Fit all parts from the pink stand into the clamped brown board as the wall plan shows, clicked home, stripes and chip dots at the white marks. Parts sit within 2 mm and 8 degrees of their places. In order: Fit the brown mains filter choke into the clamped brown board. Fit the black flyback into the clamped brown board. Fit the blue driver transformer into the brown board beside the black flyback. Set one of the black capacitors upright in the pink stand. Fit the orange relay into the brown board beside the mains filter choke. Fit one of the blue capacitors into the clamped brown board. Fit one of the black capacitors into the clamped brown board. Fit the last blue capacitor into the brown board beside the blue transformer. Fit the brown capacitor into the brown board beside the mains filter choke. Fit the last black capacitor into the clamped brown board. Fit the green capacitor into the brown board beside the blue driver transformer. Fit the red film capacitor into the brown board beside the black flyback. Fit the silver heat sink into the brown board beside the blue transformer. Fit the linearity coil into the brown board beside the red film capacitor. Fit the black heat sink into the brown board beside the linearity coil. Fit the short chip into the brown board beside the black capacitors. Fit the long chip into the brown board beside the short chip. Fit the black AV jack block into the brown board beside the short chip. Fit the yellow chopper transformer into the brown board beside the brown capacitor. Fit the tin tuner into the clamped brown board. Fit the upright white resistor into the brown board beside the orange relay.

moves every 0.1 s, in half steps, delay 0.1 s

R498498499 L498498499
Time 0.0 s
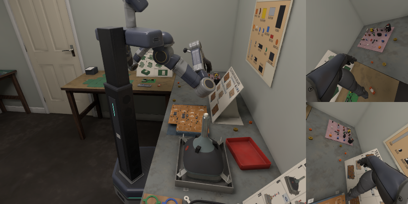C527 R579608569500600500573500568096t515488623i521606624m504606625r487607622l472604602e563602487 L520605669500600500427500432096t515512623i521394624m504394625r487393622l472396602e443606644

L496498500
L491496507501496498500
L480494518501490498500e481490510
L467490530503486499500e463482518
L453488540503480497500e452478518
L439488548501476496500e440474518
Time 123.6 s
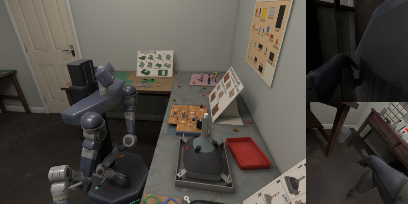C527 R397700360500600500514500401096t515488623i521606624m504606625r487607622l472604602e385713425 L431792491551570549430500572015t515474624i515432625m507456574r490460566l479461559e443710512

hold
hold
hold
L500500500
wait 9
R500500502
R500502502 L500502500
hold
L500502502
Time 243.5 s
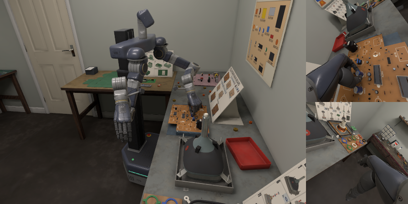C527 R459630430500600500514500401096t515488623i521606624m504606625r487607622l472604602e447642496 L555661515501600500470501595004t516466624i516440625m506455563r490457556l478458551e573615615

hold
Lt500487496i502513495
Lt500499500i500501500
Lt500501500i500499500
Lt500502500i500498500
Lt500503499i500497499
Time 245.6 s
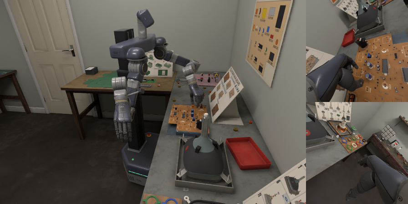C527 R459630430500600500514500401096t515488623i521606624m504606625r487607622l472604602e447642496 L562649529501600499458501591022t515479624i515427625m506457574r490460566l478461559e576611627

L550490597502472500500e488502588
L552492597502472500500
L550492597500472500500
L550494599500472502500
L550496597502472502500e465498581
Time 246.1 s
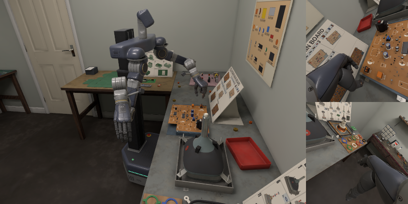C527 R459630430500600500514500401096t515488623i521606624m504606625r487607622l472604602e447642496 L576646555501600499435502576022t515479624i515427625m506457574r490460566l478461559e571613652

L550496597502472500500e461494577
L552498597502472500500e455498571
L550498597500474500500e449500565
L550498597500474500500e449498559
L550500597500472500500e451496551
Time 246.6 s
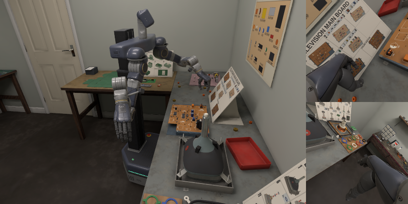C527 R459630430500600500514500401096t515488623i521606624m504606625r487607622l472604602e447642496 L591645582501600499418501557022t515479624i515427625m506457574r490460566l478461559e558614674

L552500595502472500500e453496545
L550500595502472500500e455496537
L550502597500472500500e455498533
L550504597500472500500e460498527
L550504597500472500500e468496521
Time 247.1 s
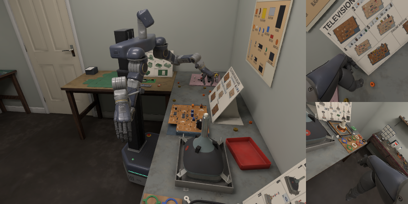C527 R459630430500600500514500401096t515488623i521606624m504606625r487607622l472604602e447642496 L605646609500600499405500533022t515479624i515427625m506457574r490460566l478461559e544613686

L550504597502472500500e474496518
L550504595502472500500e480496514
L550504595500472498500e484494510
L550506595500472498500e488494508
L550506595500472500500e496494504
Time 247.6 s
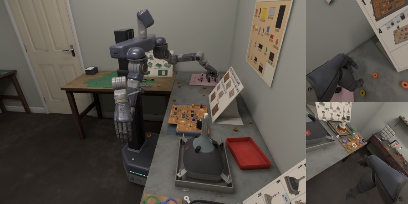C527 R459629430500600500514500401096t515488623i521606624m504606625r487607622l472604602e447642496 L620647635500600500400500506022t515479624i515427625m506457574r490460566l478461559e537612691

L550508597500472500500e502494502
L550508597502472500500e508494500
L550510595502474498500e512492498
L550510593500474498500e516490496
L548512593500472500500e522492492
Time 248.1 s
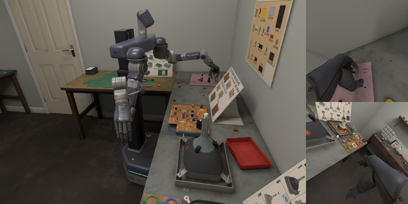C527 R459629430500600500514500401096t515488623i521606624m504606625r487607622l472604602e447642496 L634650662500600500402500480022t515479624i515427625m506457574r490460566l478461559e538610691

L548514593502472500500e528492488
L546518587502474498500e530490487
L541520577502476498500e530488487
L531522561502482498500
L521524540500488498500
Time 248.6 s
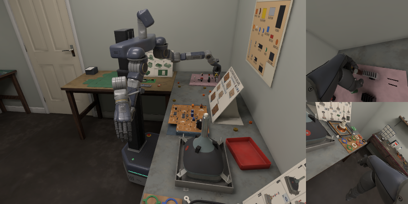C527 R460629430500600500514500401096t515488623i521606624m504606625r487607622l472604602e447642496 L647655687499600500410499456022t515479624i515427625m506457574r490460566l478461559e546607688

L512524520500494498500
L504524506
L500520500
L498516500
L498510500
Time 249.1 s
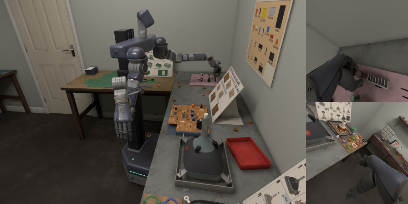C527 R459629430500600500514500401096t515488623i521606624m504606625r487607622l472604602e447642496 L651661692500600500413500451022t515479624i515427625m506457574r490460566l478461559e549608685

hold
hold
hold
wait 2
L496498498
hold
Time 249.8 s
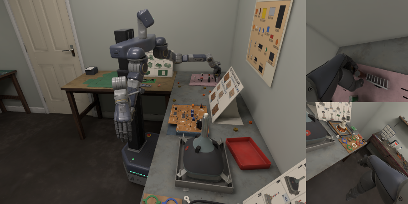C527 R459629430500600500514500401096t515488623i521606624m504606625r487607622l472604602e447642496 L651663692500600500413500451022t515479624i515427625m506457574r490460566l478461559e548609685

hold
hold
Lt500497500i500504500
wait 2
Lt499497500i499504500
hold
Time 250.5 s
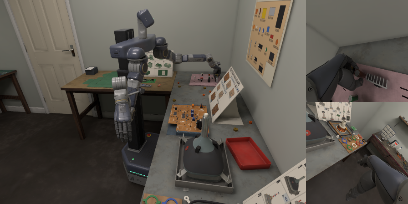C527 R459629430500600500514500401096t515488623i521606624m504606625r487607622l472604602e447642496 L650663692500600500413500451017t516476624i516431625m506457574r490460566l478461559e548609685

Lt500498501i500504500
Lt500497501i500505500
Lt500497500
Lt500495500i500502500
Lt501496499i501504499
Lt501490497i502510497m500500498r500500498l500500498
Lt501485495i502516495m500500497r500500497l501500497
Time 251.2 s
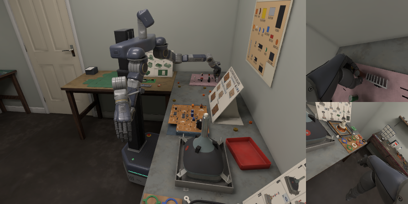C527 R459629430500600500514500401096t515488623i521606624m504606625r487607622l472604602e447642496 L650663692500600500413500451011t515472625i515435626m506457574r490460566l478461559e548609685

Lt501485495m500500497r500500497
Lt501485496i502516495m500500497r500500497l501499498
Lt501488497i502513496m500500497r500500497l500500498
Lt500492499i501508498m500500497r500500497l500500498
Lt500494499i501506499m500500497r500500497l500500498
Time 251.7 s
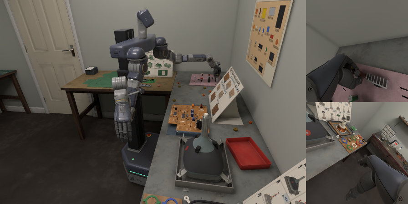C527 R459629430500600500514500401096t515488623i521606624m504606625r487607622l472604602e447642496 L650663692500600500413500451010t515471624i515436625m507456570r490460562l479460555e548609685

Lm500500497l500499498
Lt501493498i501507498m500500497r500499498l500499498
Lm500499498
hold
Lr499499499
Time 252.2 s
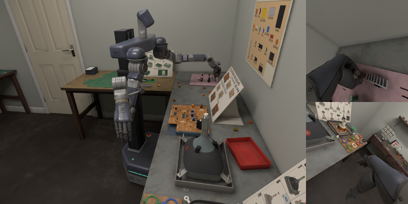C527 R459629430500600500514500401096t515488623i521606624m504606625r487607622l472604602e447642496 L650663692500600500413500451011t515472624i515436625m507456565r490459558l479459552e548609685

L498494500
L498490500
L498484500
L498476500
L500468500
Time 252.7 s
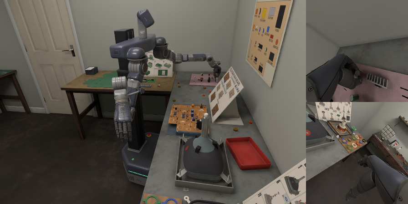C527 R459629430500600500514500401096t515488623i521606624m504606625r487607622l472604602e447642496 L650661692500600500413500451011t515472624i515436625m507455565r490459557l478459552e548609686

L500462500
L498468500
L498484500
hold
hold
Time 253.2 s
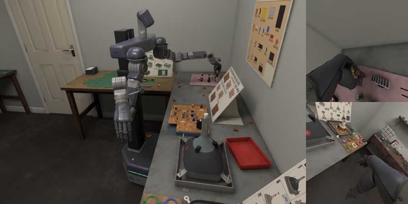C527 R459629430500600500514500401096t515488623i521606624m504606625r487607622l472604602e447642496 L650654692500600500413500451011t515472624i515436625m507455565r490459557l478459552e548606687

hold
L494478492e500488506
L488456480500504500500e494480512
L475452456500512500500e486486516
L463460429500520500500e478498516
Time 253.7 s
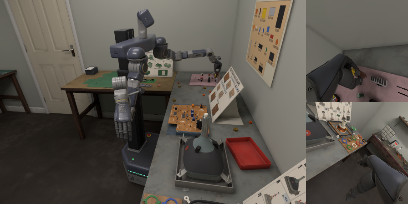C527 R460629430500600500514500401096t515488623i521606624m504606625r487607622l472604602e447642496 L649648689500600500412500453011t515472624i515436625m507455565r490459557l478459552e548604688

L458468413500524500500t501492498i501508498r500499500e478504514
L454474405500526502500t501490498i502509498m500500499r500499499l500499499e480506510
L452480403500526502500t501489497i502511497e486506506
L452484401498526502500t501487497i502512496m500500498r500499499e490504504
L452488403498526502500t501486496i502514495r500499499e494504502
